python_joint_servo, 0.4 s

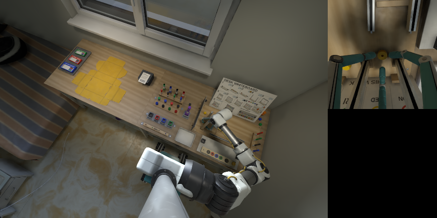R joints 34 43 -65 103 55 -75 -95, 479 -170 42, -1 17 -99, -84 53 10, 35, tips 0 -24 200, 21 12 199, -21 12 200. Torso joints 501. Base. Camera 26 15 1254, 33 16 -93, 42 -91 0
arm.servo_j([0.596, 0.752, -1.131, 1.806, 0.957, -1.317, -1.650])
arm.gripper.move(0.035)
arm.move_thumb(0.000, -0.024, 0.200)
arm.move_index(0.021, 0.012, 0.199)
arm.move_middle(-0.021, 0.012, 0.200)
torso.move(0.501)
base.move(0.000, 0.000, 0.000)

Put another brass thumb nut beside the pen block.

arm.servo_j([0.581, 0.729, -1.145, 1.755, 0.937, -1.282, -1.668])
arm.move_thumb(0.000, -0.025, 0.199)
arm.move_middle(-0.020, 0.013, 0.199)
